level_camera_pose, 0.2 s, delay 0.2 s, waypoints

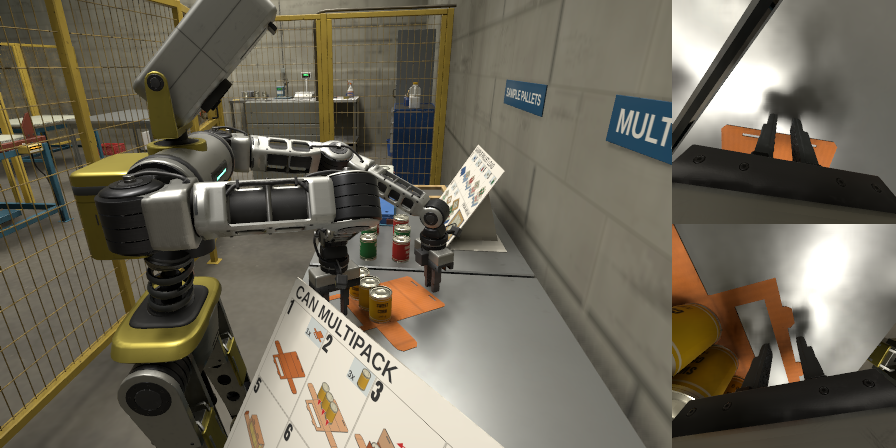R -13 551 803, 0 100 0, -91 0 -41, 35. L 247 549 920, 5 100 6, 36 4 -93, 20. Base. Camera 563, -1 37 93, 100 2 0
R497638451500600500409500459035 L562637480505600506536504407020 B500500500

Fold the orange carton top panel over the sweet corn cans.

R497638451499600500409500459013 L562638480505600506537504407020 B499500500
